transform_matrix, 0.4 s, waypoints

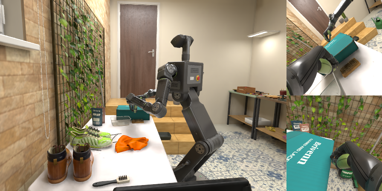R 598 38 115, -9 57 -82, 72 60 34, 0, tips 14 46 122, 22 55 126, 4 51 125, -13 51 121, -28 53 109. L 349 255 117, 26 -27 -93, -62 69 -38, 0, tips 13 -39 124, 21 -48 125, 4 -49 125, -12 -51 121, -28 -53 109. Base. Camera -827 1253 467, 73 -67 -13, -68 -73 2
right matrix: -0.684 0.724 -0.086 0.598 0.564 0.601 0.566 0.038 0.462 0.338 -0.820 0.115; gripper: 0.000; thumb: 0.014 0.046 0.122; index: 0.022 0.055 0.126; middle: 0.004 0.051 0.125; ring: -0.013 0.051 0.121; little: -0.028 0.053 0.109
left matrix: -0.745 -0.616 0.257 0.349 -0.667 0.693 -0.274 0.255 -0.009 -0.376 -0.927 0.117; gripper: 0.000; thumb: 0.013 -0.039 0.124; index: 0.021 -0.048 0.125; middle: 0.004 -0.049 0.125; ring: -0.012 -0.051 0.121; little: -0.028 -0.053 0.109
base: 0.000 0.000 0.000

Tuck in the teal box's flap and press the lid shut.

right matrix: -0.684 0.724 -0.087 0.597 0.565 0.601 0.566 0.038 0.462 0.338 -0.820 0.114; thumb: 0.014 0.046 0.121; index: 0.022 0.052 0.125; middle: 0.004 0.050 0.125
left matrix: -0.745 -0.616 0.256 0.351 -0.667 0.693 -0.274 0.253 -0.008 -0.375 -0.927 0.109; thumb: 0.014 -0.043 0.122; index: 0.022 -0.050 0.125
